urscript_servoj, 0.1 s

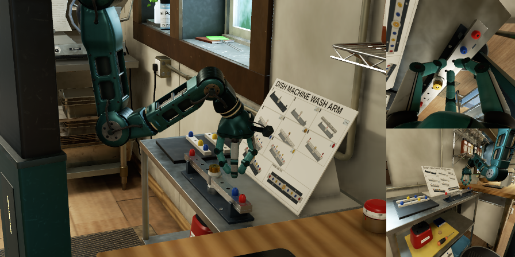R joints 42 -1 126 21 -89 153, 348 -188 108, 0 -1 -100, -99 14 -1, 19, tips 0 -18 152, 15 9 152, -16 9 152. Torso joints 776. Base. Camera -440 -1240 621, 51 81 -29, 85 -53 1
servoj([0.7274, -0.0177, 2.1949, 0.3611, -1.5604, 2.6647])
rq_move(222)
set_thumb([0.000, -0.018, 0.152])
set_index([0.015, 0.009, 0.152])
set_middle([-0.016, 0.009, 0.152])
set_torso([0.776])
set_base([0.000, 0.000, 0.0000])

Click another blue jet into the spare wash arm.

servoj([0.5274, -0.0226, 2.2126, 0.3180, -1.5474, 2.7414])
rq_move(212)
set_thumb([0.000, -0.020, 0.153])
set_index([0.018, 0.010, 0.153])
set_middle([-0.018, 0.010, 0.153])
set_base([0.000, 0.000, 0.0002])
